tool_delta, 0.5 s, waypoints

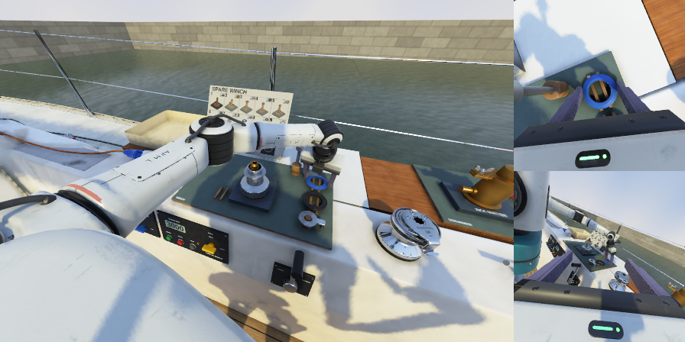R 355 220 -90, -47 7 88, 86 -21 47, 128. L 239 464 490, 19 93 30, 84 0 -54, 82. Base. Head 33 40. Camera 495, 0 65 76, 100 0 0

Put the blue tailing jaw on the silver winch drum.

L494491452500500500495 E499500
